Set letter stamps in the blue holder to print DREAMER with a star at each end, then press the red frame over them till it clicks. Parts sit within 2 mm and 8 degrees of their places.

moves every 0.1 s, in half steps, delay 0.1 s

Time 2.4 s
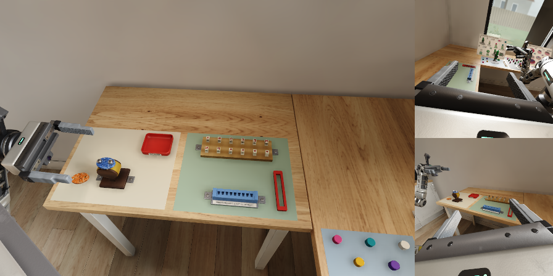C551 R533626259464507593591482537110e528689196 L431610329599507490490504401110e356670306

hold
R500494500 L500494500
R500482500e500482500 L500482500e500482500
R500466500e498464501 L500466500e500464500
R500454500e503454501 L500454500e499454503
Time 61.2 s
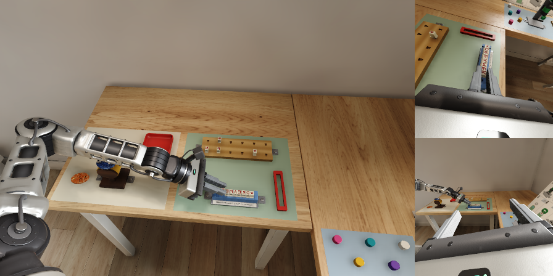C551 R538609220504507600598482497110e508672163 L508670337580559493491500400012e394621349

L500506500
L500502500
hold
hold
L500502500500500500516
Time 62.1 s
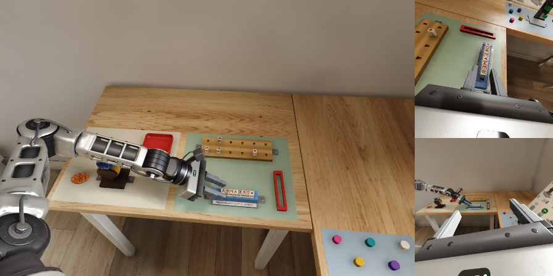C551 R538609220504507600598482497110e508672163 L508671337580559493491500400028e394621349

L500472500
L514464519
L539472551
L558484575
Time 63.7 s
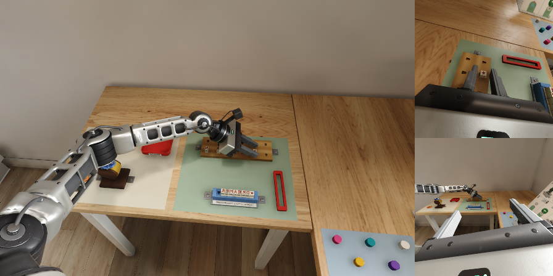C551 R538609220504507600598482497110e508672163 L536673374582557492491500400028e425633350

hold
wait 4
L500500500500500500472
hold
hold
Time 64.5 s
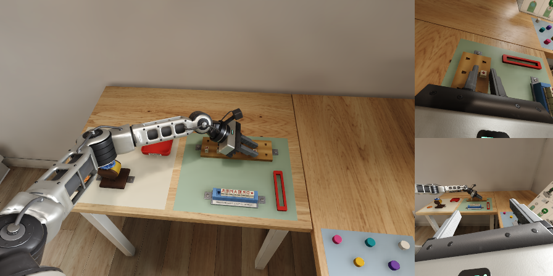C551 R538609220504507600598482497110e508672163 L536673374582557492491500400012e425633350

hold
L500492500
L500478500
L494458494
L485438483
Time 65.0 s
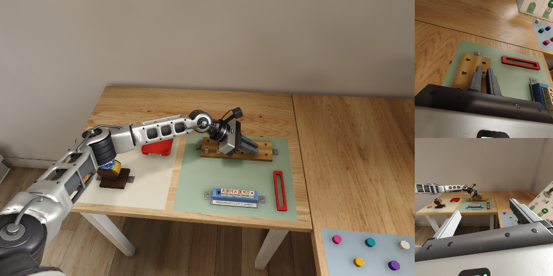C551 R538609220504507600598482497110e508672163 L535670374582557492491500400012e424631351

L468444463
L449470437
L436492424
L433500419
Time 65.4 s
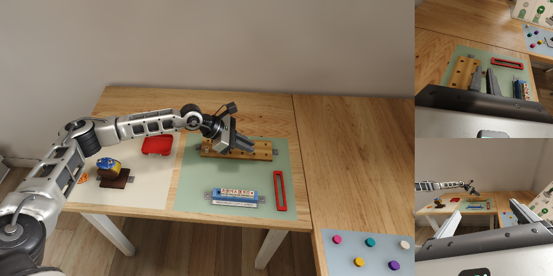C551 R538609220504507600598482497110e508672163 L527661364582557493491501400012e410625352

L434502421
L437502421
L440502426
L448502436
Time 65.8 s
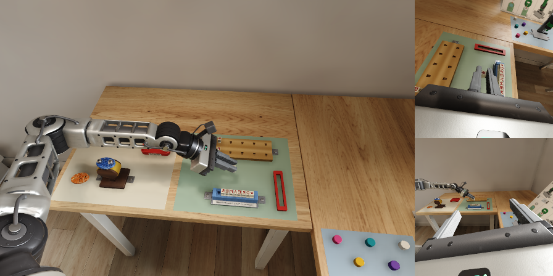C551 R538609220504507600598482498110e508672163 L513661347582557493491501400012e395619350

L461510452
L477522470
L488526484
L496522493
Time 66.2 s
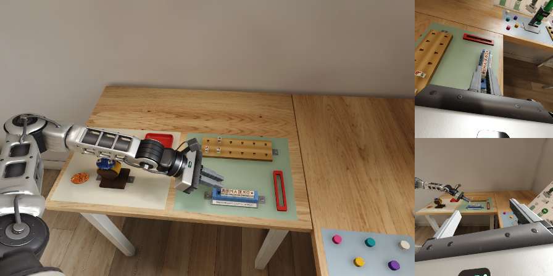C551 R538609220504507600598482497110e508672163 L505664338582557493491500400012e390617348

L499514498
hold
hold
hold
